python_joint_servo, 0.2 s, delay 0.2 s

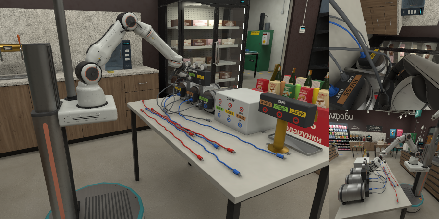R joints -18 37 93 -71 -33 5, 789 336 1029, 78 10 -62, -12 99 0, 1, tips 23 50 155, 26 81 158, 9 64 89, -15 61 79, -32 59 72. Torso joints 591. Base. Camera 108 -1267 1362, 27 91 -32, 96 -29 -1
arm.servo_j([-0.312, 0.642, 1.618, -1.247, -0.580, 0.086])
arm.gripper.move(0.001)
arm.move_thumb(0.023, 0.050, 0.155)
arm.move_index(0.026, 0.081, 0.158)
arm.move_middle(0.009, 0.064, 0.089)
arm.move_ring(-0.015, 0.061, 0.079)
arm.move_little(-0.032, 0.059, 0.072)
torso.move(0.591)
base.move(0.000, 0.000, 0.000)

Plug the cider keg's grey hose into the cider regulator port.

arm.servo_j([-0.313, 0.643, 1.617, -1.239, -0.578, 0.080])
arm.gripper.move(0.000)
arm.move_thumb(0.027, 0.064, 0.148)
arm.move_index(0.029, 0.066, 0.149)
arm.move_middle(0.009, 0.064, 0.088)
arm.move_ring(-0.015, 0.062, 0.079)
arm.move_little(-0.031, 0.059, 0.072)
